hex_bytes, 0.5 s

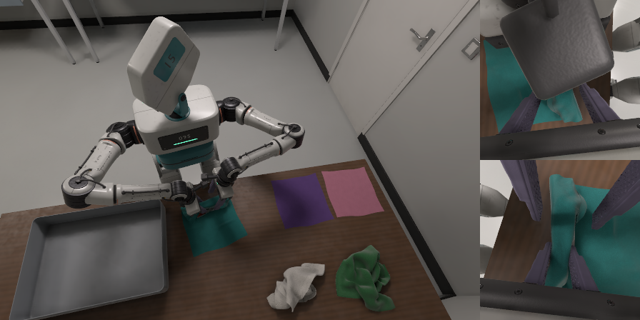R -107 1055 370, 25 96 10, 36 1 -93, 32. L -52 1004 390, -26 96 -11, -36 1 93, 73. Base. Camera 1888, 5 86 51, 100 -6 0

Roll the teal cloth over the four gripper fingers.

800800800800800800CF37D38018CA8008008006E8800800800
